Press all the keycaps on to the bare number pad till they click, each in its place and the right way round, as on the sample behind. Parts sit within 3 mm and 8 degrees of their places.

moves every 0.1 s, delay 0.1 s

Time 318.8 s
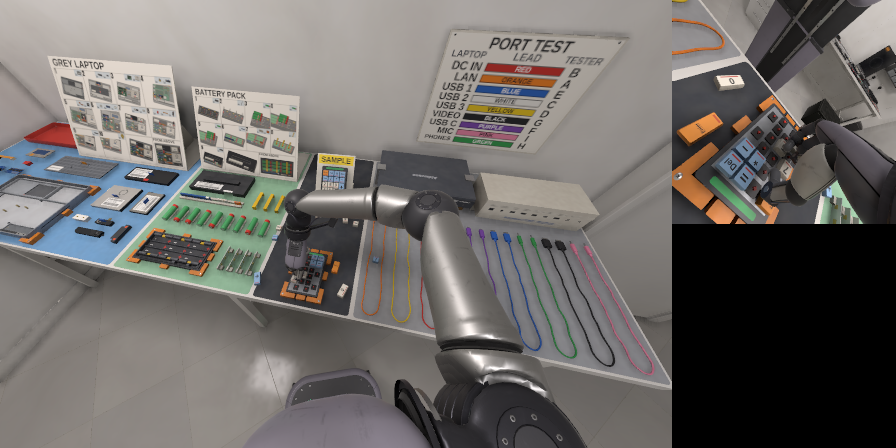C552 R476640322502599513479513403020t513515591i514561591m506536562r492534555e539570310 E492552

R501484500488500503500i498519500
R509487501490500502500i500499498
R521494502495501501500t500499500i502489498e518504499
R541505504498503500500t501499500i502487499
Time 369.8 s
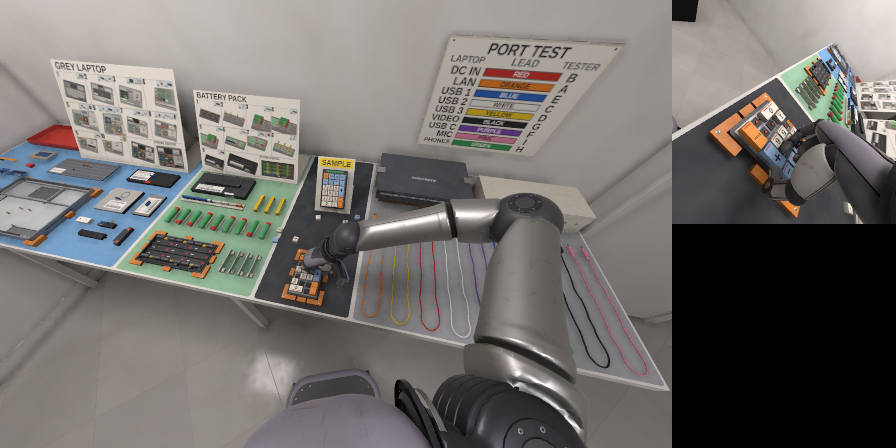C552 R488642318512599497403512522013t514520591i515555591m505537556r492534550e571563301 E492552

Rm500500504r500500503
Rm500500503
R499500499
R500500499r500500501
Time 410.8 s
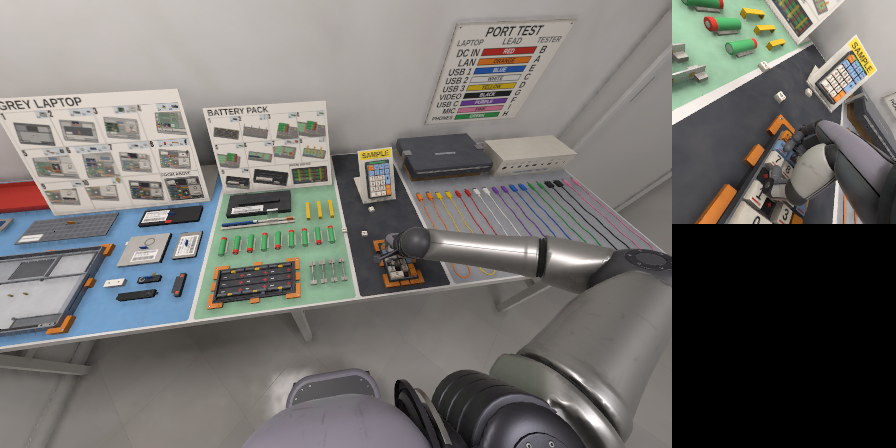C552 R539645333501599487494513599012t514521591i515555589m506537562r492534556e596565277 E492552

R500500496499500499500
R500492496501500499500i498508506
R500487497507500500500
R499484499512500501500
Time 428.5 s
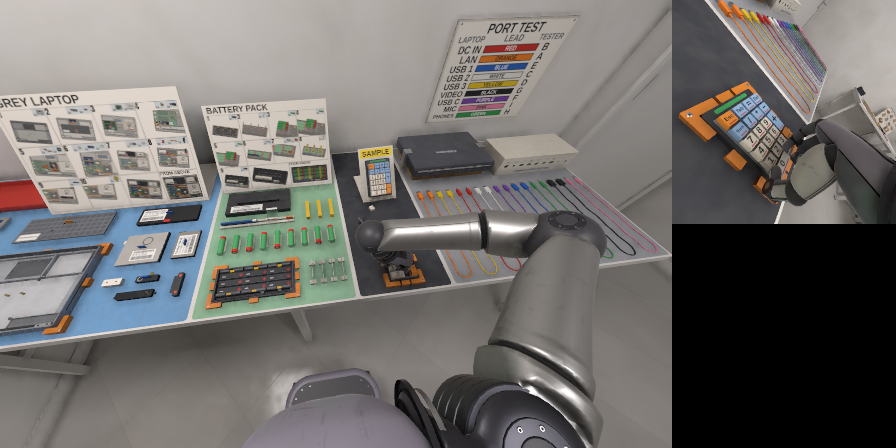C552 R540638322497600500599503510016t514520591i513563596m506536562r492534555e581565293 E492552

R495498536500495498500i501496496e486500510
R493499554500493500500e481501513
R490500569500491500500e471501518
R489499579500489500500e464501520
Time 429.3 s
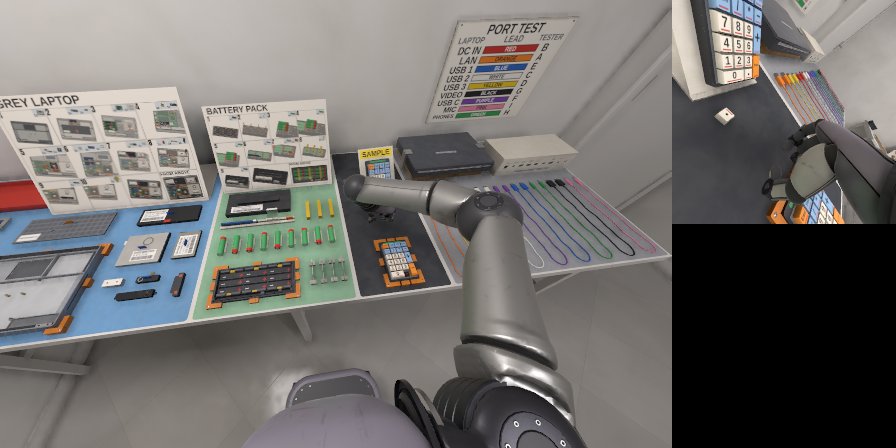C552 R535639366500600499595500530014t514520591i514558592m506536562r492534555e561567305 E492552

R493517549502492500500
R496516531502494500500
R498514515
R499512505
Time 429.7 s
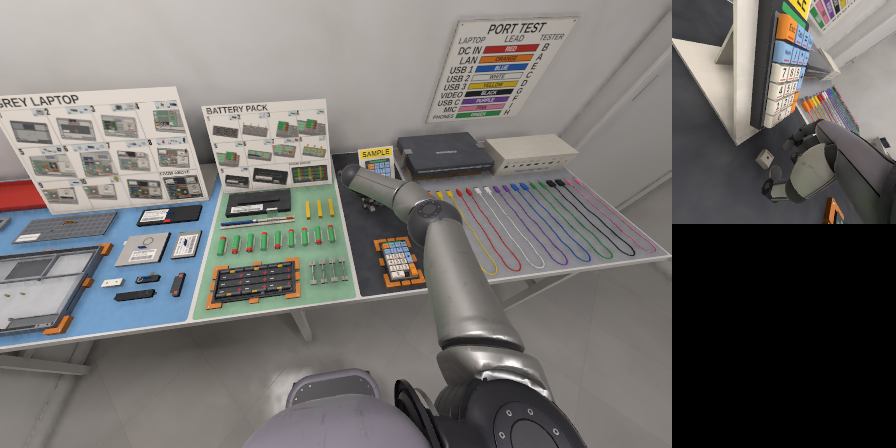C552 R533644383500600499592500538014t514520591i514558592m506536562r492534555e543575309 E492552

hold
hold
hold
hold
hold
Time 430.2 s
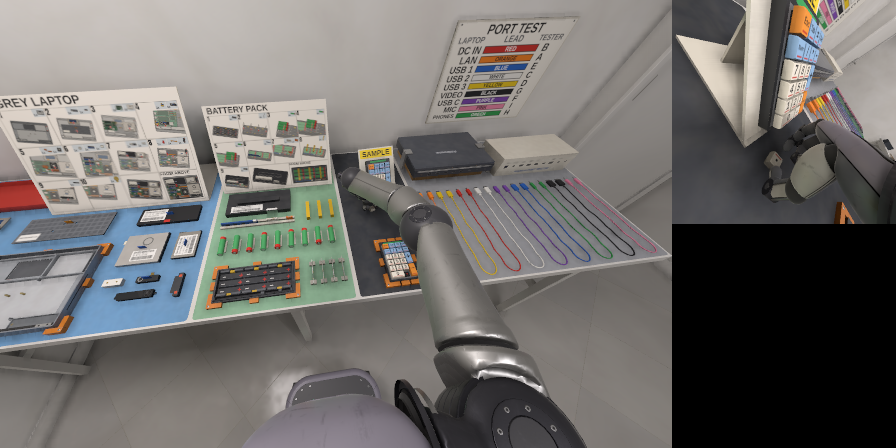C552 R533647384500600500592500539014t514520591i514558592m506536562r492534555e540578309 E492552

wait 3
R499502499t501503500i501495500
R499505499
R499505499t501503500i501495500
R499503499t500503500i500495500
Ri500495500
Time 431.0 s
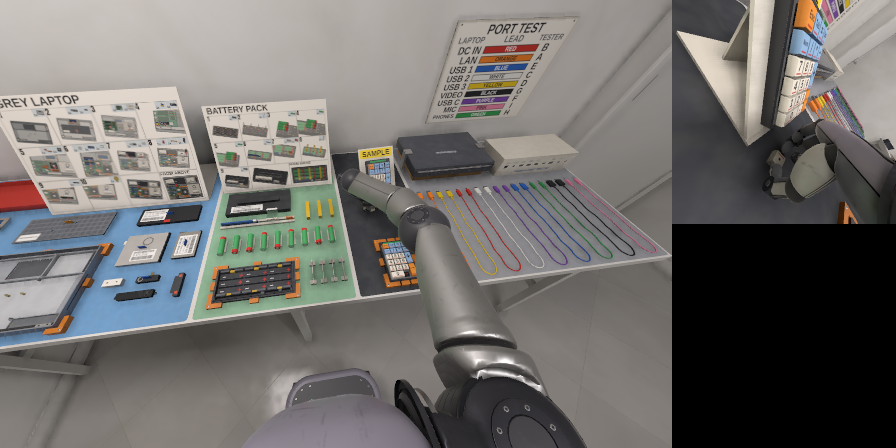C552 R533649384500600500592500539009t515523591i515554592m506536562r492534555e539579308 E492552

Rt500503500i501495500
Rt499499499i500499499
R499498499t500502498i501497498m500500499r500500499
R499493499m500500497r500500497
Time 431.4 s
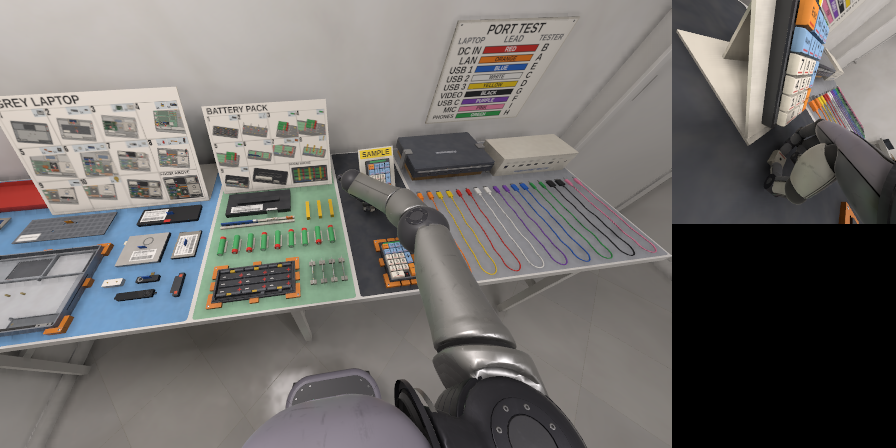C552 R533649384500600500592500539006t515524591i515550592m506536562r492534555e539579309 E492552

R500485498500499501500t501504499i501497499
R501476496500494501500m500500497e525482500
R502470492500487500500m500500497r500500498
R504474486500473500500i500496498
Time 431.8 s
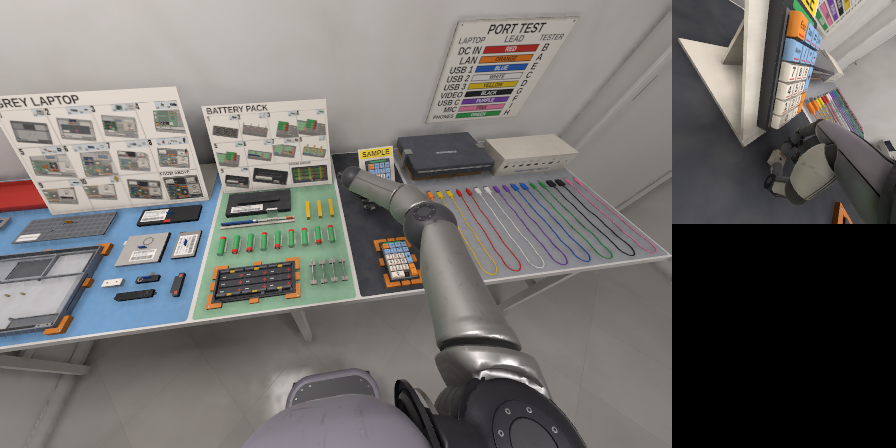C552 R533645383500600500591500541006t515524591i516550592m506536559r492534552e543576309 E492552

R505483478500460500500
R507493471500449500500m500501499r499501498e570477475
R507497466500442500500e571487467
R507499465500437500500
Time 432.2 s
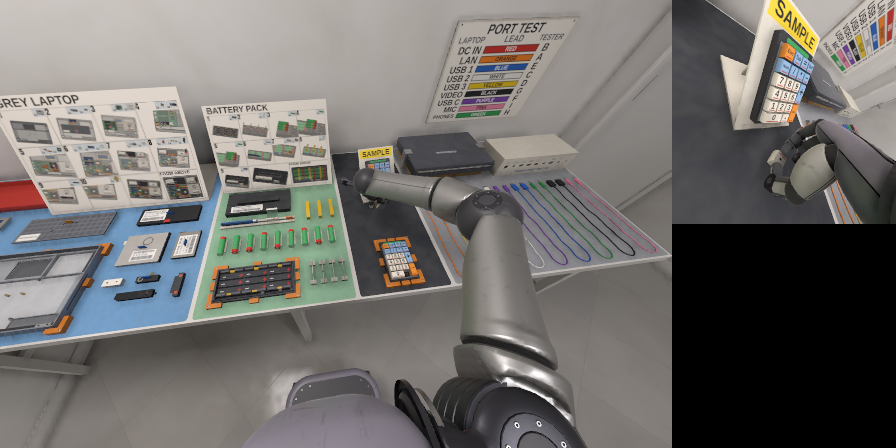C552 R535638377500600500565500576006t515524591i515550592m506537557r492535550e564565304 E492552

R506499465500437500500
R506500468500441500500
R505500471499447501500
R505500475499452501500e518488480
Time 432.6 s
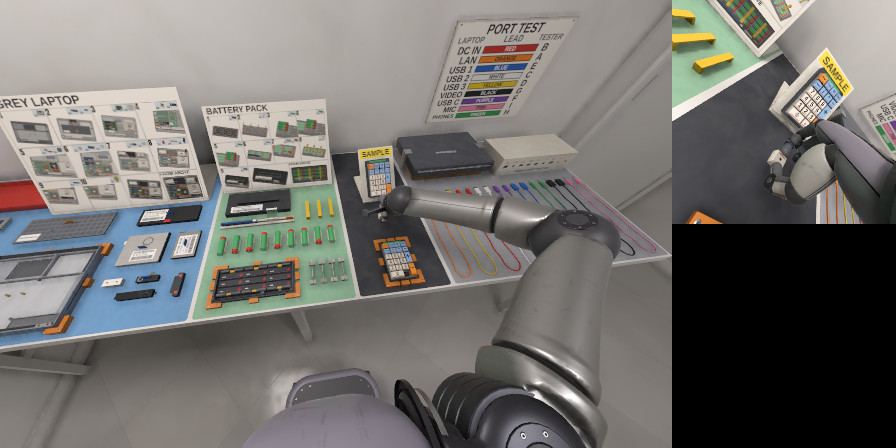C552 R537638365501600500494500600007t515524591i515550592m506537556r491535549e584563290 E492552

R505499479500457501500e512489485
R505499482501461500500e511500487
R505499482501463500500
R505499480500460500500
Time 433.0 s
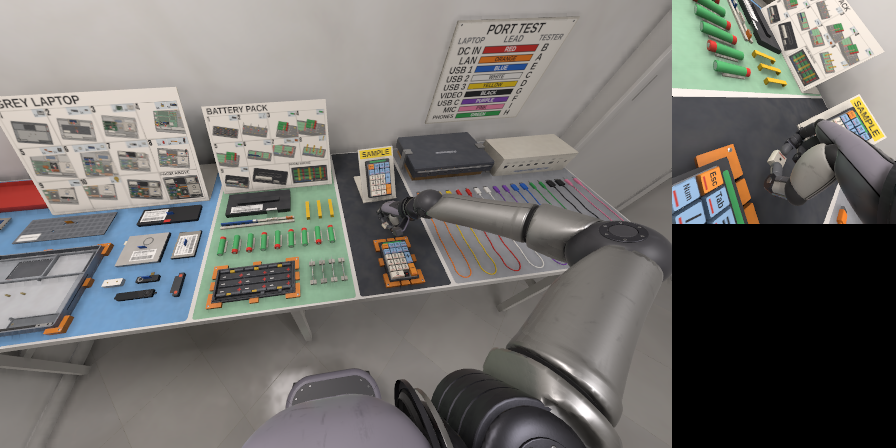C552 R539638357500600500441500581007t515524591i515550592m506537556r491535549e591560284 E492552

R506499476500454500500
R506499473500448501500
R507499470500443501500
R507499468500439501500
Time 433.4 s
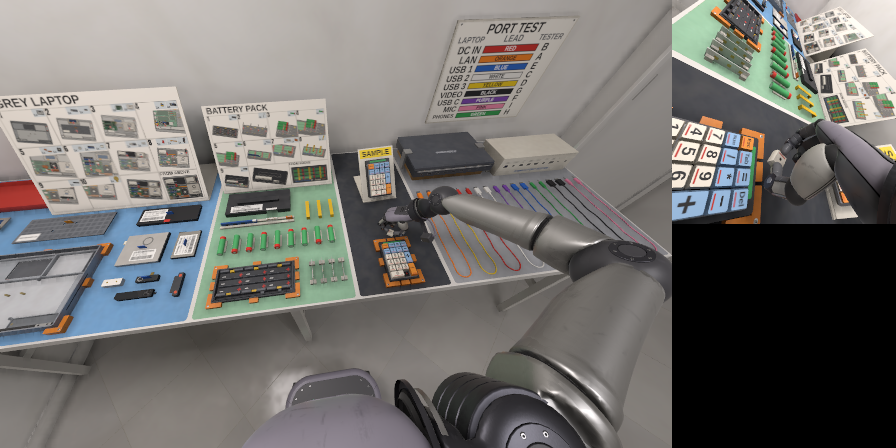C552 R541638350501600500411501546006t515524591i515550592m506537556r491535549e594566280 E492552

R507499467500436500500
R507499467500435500500e487504516
R507499467500435500500e487503516
R508500467500435499500
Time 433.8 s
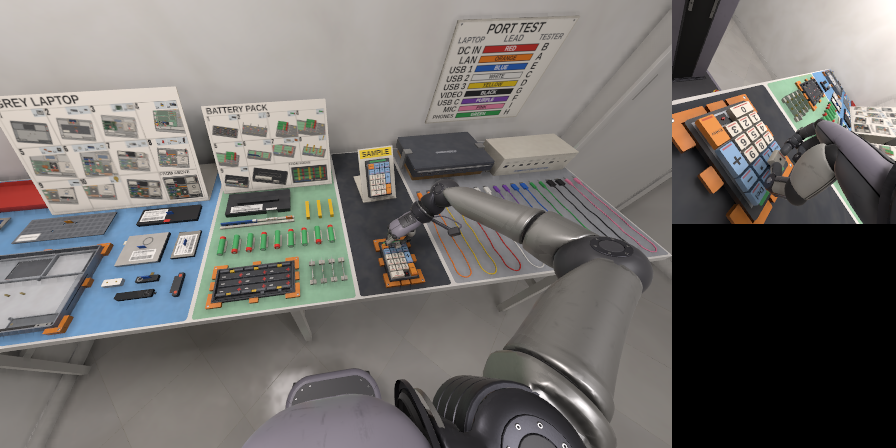C552 R544637337500600501407500463006t515524591i515550592m506537556r491535549e591568284 E492552

R509500467500436499500
R508500467499438498500
R507499470499444498500
R506501476500453498500e497497503
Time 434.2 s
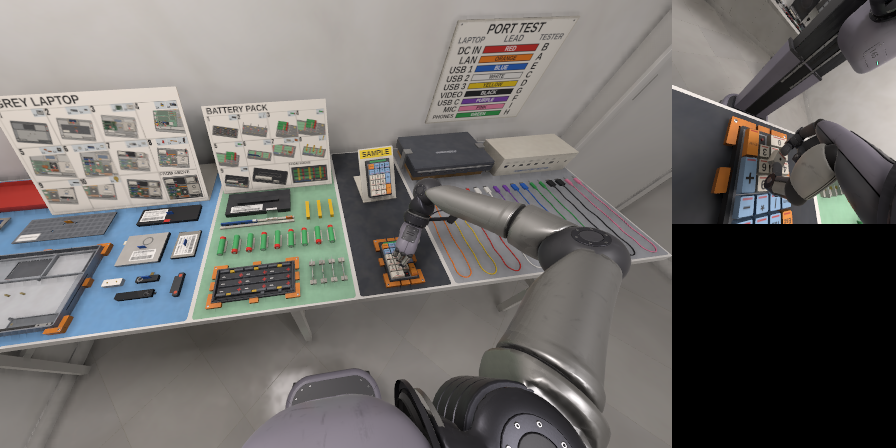C552 R547638325499600501462500408006t515524591i515550592m506537556r491535549e587567288 E492552

R505506483500466499500e499501501
R503508489500479499500
R501506495
hold
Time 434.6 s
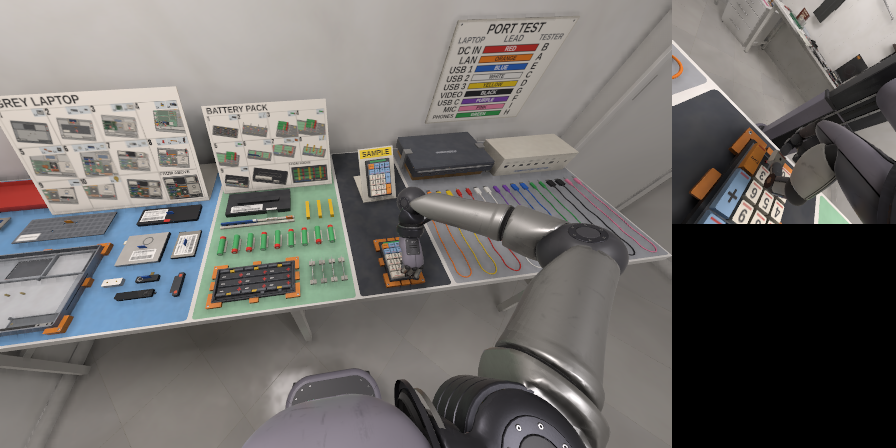C552 R549639318499600500508500400006t515524591i515550592m506537556r491535549e587567289 E492552

hold
hold
R499503499500498500500
R499506500500497500500
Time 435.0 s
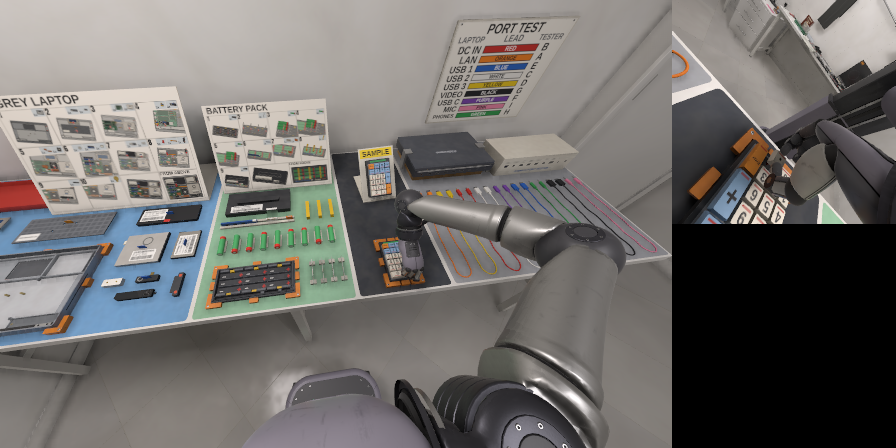C552 R550640318500600500511500401006t515524591i515550592m506537556r491535549e586567289 E492552

R499508500500497500500
R500506500
R500504500
R499503499
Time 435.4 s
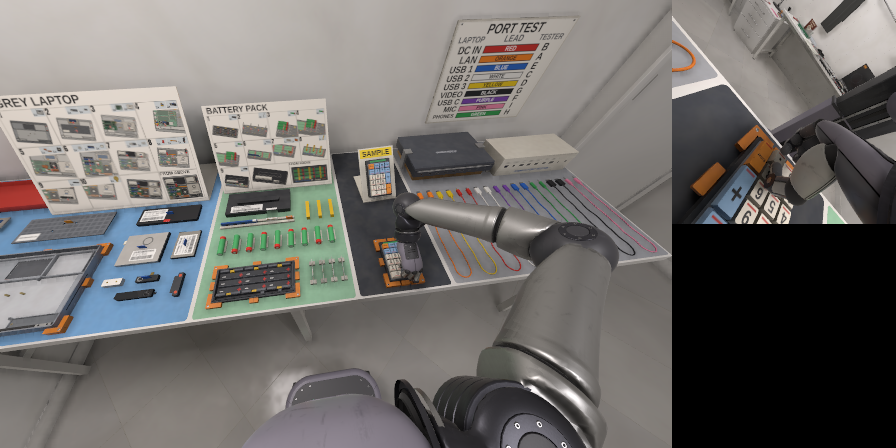C552 R550643318500600500514500401007t515524591i515550592m506537556r491535549e585568290 E492552

hold
R499501499
hold
hold
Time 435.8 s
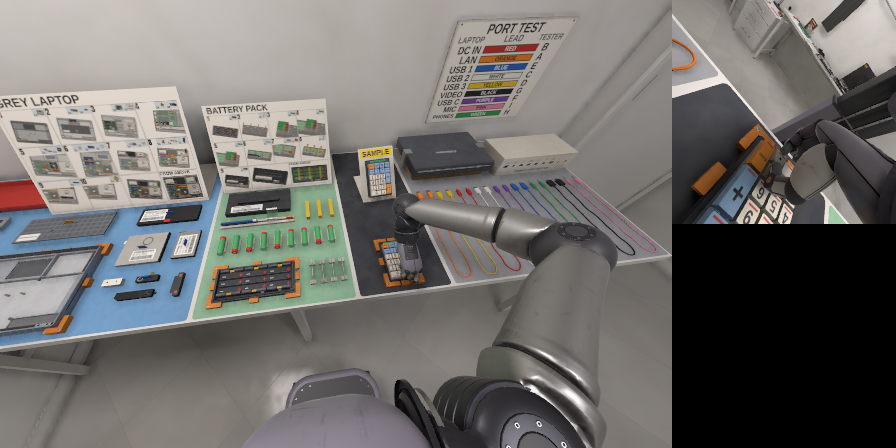C552 R550643318500600500514500401007t516524591i515550592m506537556r491535549e585568290 E492552

R500500499t500502499i500498499
R500498499t500500501i500499500
R499495499504500500500t500498500i500501500
R499492499508500501500t500496501i500503500
